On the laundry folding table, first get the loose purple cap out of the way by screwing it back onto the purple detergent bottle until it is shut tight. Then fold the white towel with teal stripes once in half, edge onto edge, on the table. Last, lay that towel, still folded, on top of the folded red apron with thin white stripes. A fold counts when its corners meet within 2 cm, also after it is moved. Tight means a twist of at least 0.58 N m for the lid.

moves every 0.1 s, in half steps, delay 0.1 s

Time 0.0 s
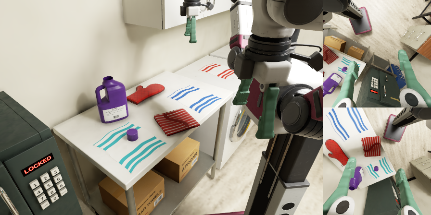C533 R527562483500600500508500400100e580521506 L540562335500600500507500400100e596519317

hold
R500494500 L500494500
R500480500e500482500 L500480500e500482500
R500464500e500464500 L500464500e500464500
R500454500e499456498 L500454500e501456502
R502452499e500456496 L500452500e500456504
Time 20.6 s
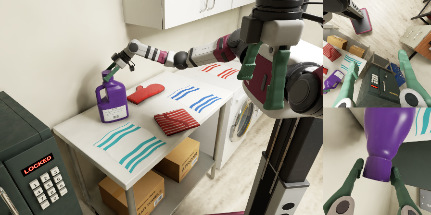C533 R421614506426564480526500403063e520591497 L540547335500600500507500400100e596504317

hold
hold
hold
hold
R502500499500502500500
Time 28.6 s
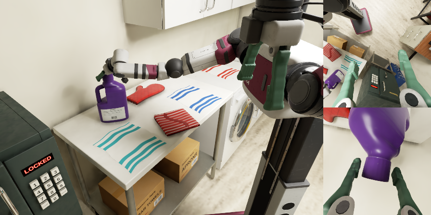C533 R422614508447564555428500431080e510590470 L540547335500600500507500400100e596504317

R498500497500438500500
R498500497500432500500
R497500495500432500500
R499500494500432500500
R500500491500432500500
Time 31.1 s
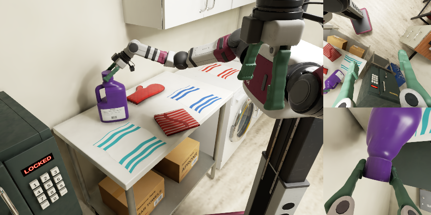C533 R422614506425564484522500402055e520592496 L540547335500600500507500400100e596504317

R498500505500548500500
R498500505498546501500
R498500505498538501500
R500500504500528500500
R501500502498516501500
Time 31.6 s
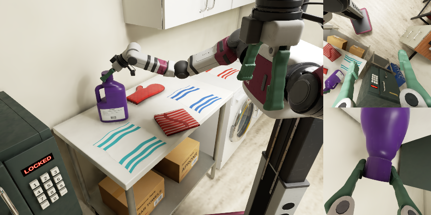C533 R421614507425564516480501402055e520599487 L540547334500600500507500400100e596504317

hold
R503500501498500501500
hold
hold
R503498501 L496508505511502503500
R501496502 L490520510523504508500
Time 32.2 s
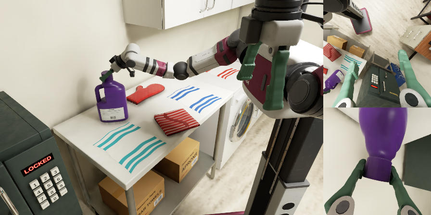C533 R421614507426564521473501404055e519599485 L539547335500600500507500400100e596504317

R500492500 L479536516539504512500
R502488499 L468550520553506514500
R501480497 L462558526561504511500
R501472497 L462560531560502510500
R503464496 L468550529551500506500
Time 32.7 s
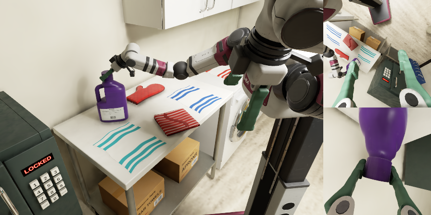C533 R421614508427565521473500404055e519599485 L532558340491592539501540408100e590525296

R507460496 L481538522540498502500e464608465
R512462498 L488534520532496500500e457622476
R516454496 L482538526536494498500
R515452489501496502500 L470554533544490493500
R510460481501492502500 L459566537549486486500
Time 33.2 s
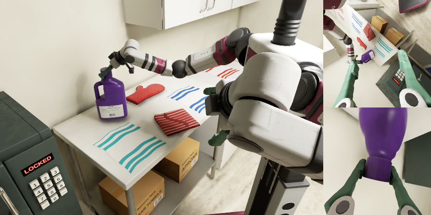C533 R421609508426565521473500404055e518597486 L523571349489569572503573431100e578561286

R510472469500486500500 L449576545552480478500
R511474459500480500500 L443584553552474471500
R518478451498474501500 L441590558551470460500
R521482444499470503500 L441594563549468452500
R524484441498466501500 L441596566545468445500
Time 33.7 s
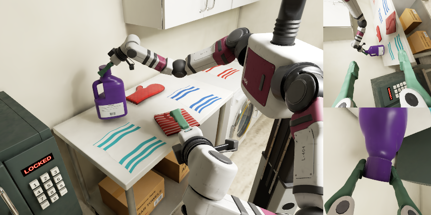C533 R422604499424565509488500401055e519597487 L506593363483530594535591477100e568606303

R526484440500466500500 L440598564539470439500
R526486437500466500500 L440600564536470434500
R526486437500464500500 L440602564533470433500
R527486439498464501500 L440602564529472433500
R528486440498466501500 L442600565523474434500
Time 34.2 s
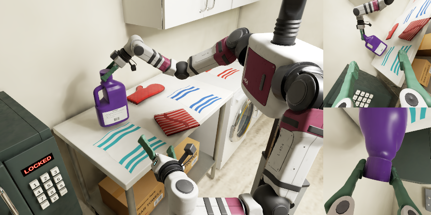C533 R426604485425565488517500401055e521600488 L489618380468509594577561520100e565628334

R529486442501466502500 L447594564518474437500
R530486444500466500500 L455584555511476446500
R531486446500464500500 L469562536503482461500
R533486445500464500500 L485536518499490478500
R533486445498466501500 L497516502500494491500
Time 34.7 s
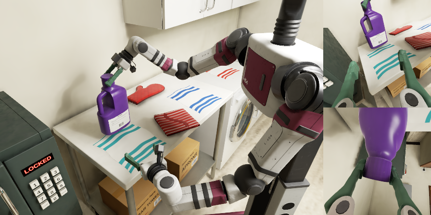C533 R431604470433565464547500412055e522600489 L474644399454514588589506546100e559629352

R534486446498466501500 L504502495
R535486448500466500500
R534486451500466500500 L507496496498500501500
R534486454500466500500 L505496497
R534486454500466500500
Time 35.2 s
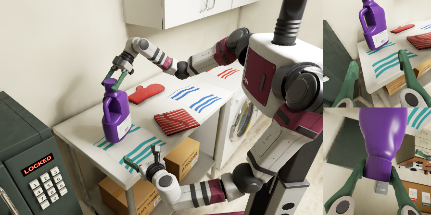C533 R438604456448564444573500432055e521599488 L472647400452517586587500549100e558629353

R534488454500466500500
R534488454500466500500
R535488455498466501500
R534488458501466502500
R533488461501466502500
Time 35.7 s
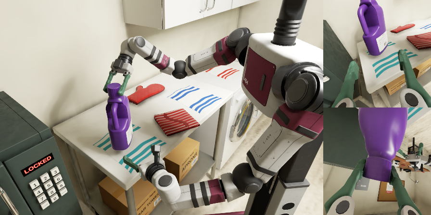C533 R446604442472564429593500463055e517597484 L472647400452518586587500549100e558629353

R533488461500466500500
R533488461500466500500
R530486460500468500500
R530486463500468500500
R529488465500470500500
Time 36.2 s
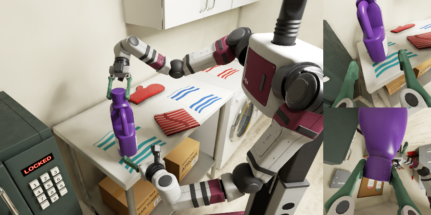C533 R452604432494564424600500491055e513593477 L472647400452518586587500549100e558629353

R525488472500474500500
R520488479501480502500
R515488487501488502500
R512488493501492502500
hold
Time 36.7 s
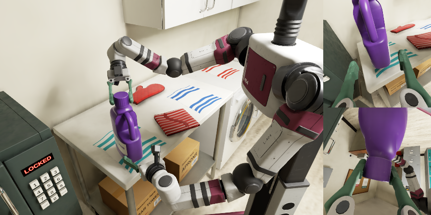C533 R457604423513564424599500516055e510589470 L472647400452518586587500549100e558629353

hold
hold
hold
hold
R507486501 L508496498
